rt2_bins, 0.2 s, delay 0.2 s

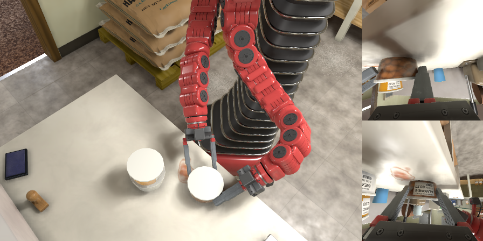R 198 605 31, -16 82 -55, -98 -19 0, 71. L 149 706 33, 77 38 -52, -44 90 1, 0. Camera 245 1049 936, 3 -57 -82, -100 -6 1

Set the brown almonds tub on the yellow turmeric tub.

0 128 128 136 128 128 128 32 128 128 136 128 128 128 255
